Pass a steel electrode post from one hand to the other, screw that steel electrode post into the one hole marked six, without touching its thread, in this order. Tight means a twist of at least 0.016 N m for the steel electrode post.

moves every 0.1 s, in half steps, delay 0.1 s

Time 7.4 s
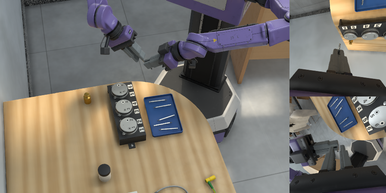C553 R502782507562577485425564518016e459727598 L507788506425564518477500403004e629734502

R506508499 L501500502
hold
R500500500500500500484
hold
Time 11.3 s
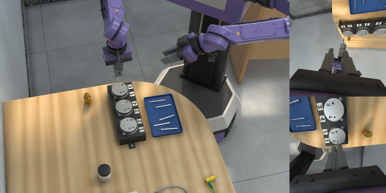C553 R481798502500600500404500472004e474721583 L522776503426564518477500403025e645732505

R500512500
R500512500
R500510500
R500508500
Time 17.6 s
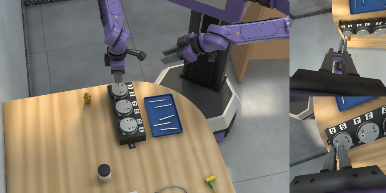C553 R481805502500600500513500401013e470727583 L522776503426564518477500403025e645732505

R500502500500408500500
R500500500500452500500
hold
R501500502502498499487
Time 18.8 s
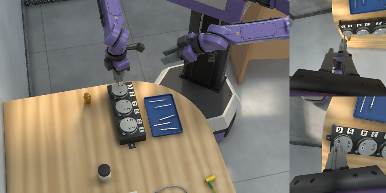C553 R481806503500600500542500409004e470728583 L522776503426564518477500403025e645732505

R500500500500632500500
R500500500500632500500
R500500500500632500500
R500500500500632500500
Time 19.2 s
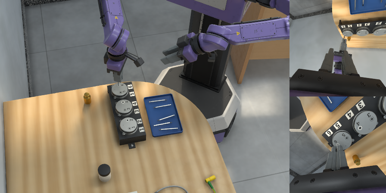C553 R481806503500600500452500412004e471726582 L522776503426564518477500403025e645732505

R500500500500632500500e510488497
R500500500500632500500
R502500499500632500500
R500500500500632500500
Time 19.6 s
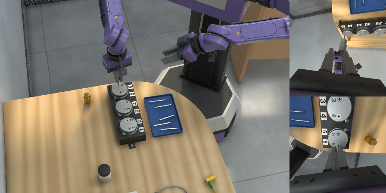C553 R481806503500600500406500467004e472724582 L522776503426564518477500403025e645732505

R500500500500632500500
R500500500500632500500e516486497
R500500500500632500500
R500500500500632500500
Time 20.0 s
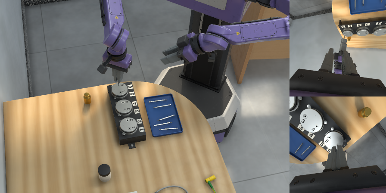C553 R481806503500600500412500548004e474723582 L522776503426564518477500403025e645732505

R500500500500632500500
R500500500500632500500
R502500499502632499500e521486492
R502502499502632499500
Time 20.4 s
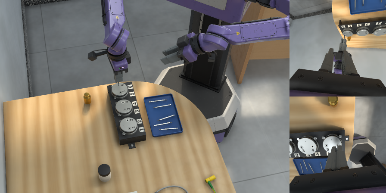C553 R481806503500600500477500597004e477720581 L522776503426564518477500403025e645732505

R502502499500632500500
R500500500500632500500
R500502500500632500500
R500502500502634499500e530486492
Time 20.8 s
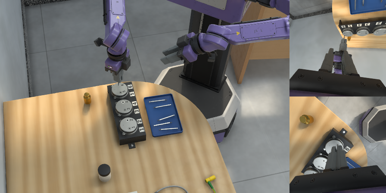C553 R481806503500600500557500582004e480718580 L522776503426564518477500403025e645732505

R500502500500632500500
R500500500500630500500
R500500500500594500500
R500500500502550499500
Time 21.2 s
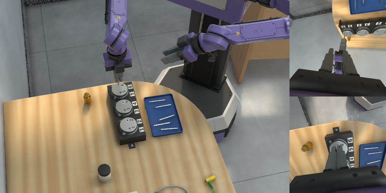C553 R481806503500600499599500514004e485715579 L522776503426564518477500403025e645732505

hold
hold
hold
R500500500500500500510
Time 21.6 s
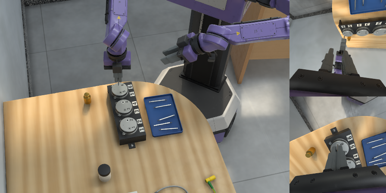C553 R481806502500600500600500501004e487715578 L522776503426564518477500403025e645732505

R500500500500500500509
hold
hold
R500500500500482500500
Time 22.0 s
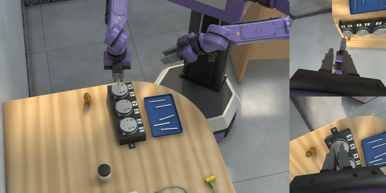C553 R481806502500600500600500501013e487715578 L522776503426564518477500403025e645732505

R500500500500440500500
R500500500500398500500
R500500500500374500500
R500500500500368500500e478512506
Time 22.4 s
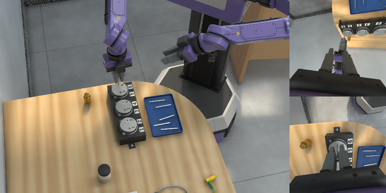C553 R481806502500600500591500542013e484716579 L522776503426564518477500403025e645732505

R500500500500368500500
R500500500500368500500
R500500500500368500500
R500500500498368501500
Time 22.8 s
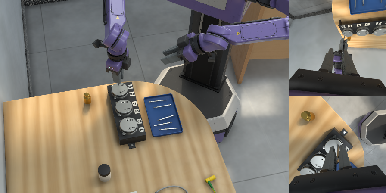C553 R481806502500600500520500598013e479719580 L522776503426564518477500403025e645732505

R500500500498368501500
R501500502500368500500e487510504
R501500502500368500500
R500500500500368500500
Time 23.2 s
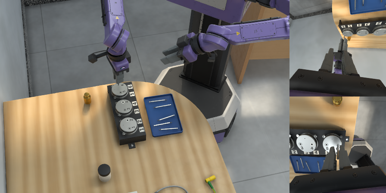C553 R481806503500600500449500586013e476721581 L522776503426564518477500403025e645732505

R500500500500368500500
R500500500500368500500
R500500500500368500500e490508503
R500500500500368500500
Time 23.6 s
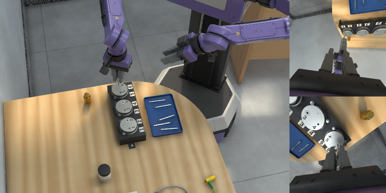C553 R481806503500600500402500520013e474723581 L522776503426564518477500403025e645732505

R500500500500368500500
R500500500500368500500
R500500500499368498500
R500500500499368498500e495506503
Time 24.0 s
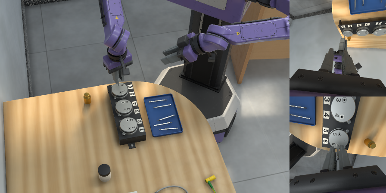C553 R481806502500600500420500440013e472725582 L522776503426564518477500403025e645732505

R500500500500368500500
R500500500500368500500
R500500500500368500500
R500500500500368500500
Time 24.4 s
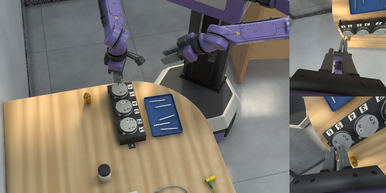C553 R481806502500600500491500400013e471726582 L522776503426564518477500403025e645732505

R500498500500368500500
R501500502500384500500
R501500502500428500500
R500500500500470500500
